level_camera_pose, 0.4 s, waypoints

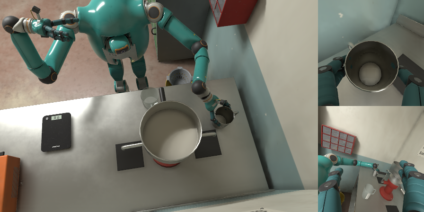R -377 723 632, 100 7 -1, 1 -39 -92, 126, tips 0 -75 146, 12 74 147, -12 74 147. L 334 1139 387, 64 65 -41, -54 0 -84, 92, tips 0 56 146, 12 -54 147, -12 -52 147. Camera 1252, -1 93 36, 100 1 0
R406681408600507499501461408126t500500500i500500500m500500500 L584785347564565459446500416092t500500500i500500500m500500500

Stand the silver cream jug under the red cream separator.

L576779341554565447430500428077t500465497i500531497m500530497
